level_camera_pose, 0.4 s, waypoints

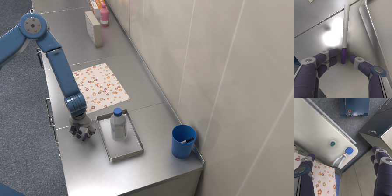R -415 691 178, 0 100 0, 41 0 91, 126, tips 0 -75 146, 12 74 147, -12 74 147. L -261 1026 805, 0 100 9, 99 1 -15, 26, tips 0 23 145, 12 -21 146, -12 -21 147. Camera 1052, 2 70 72, 100 -3 0
R396673294500600500541500591126t500500500i500500500m500500500 L435757451500600509599501485026t500500500i500500500m500500500

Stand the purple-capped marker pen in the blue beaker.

R396672295 L435759451501600509599501484027
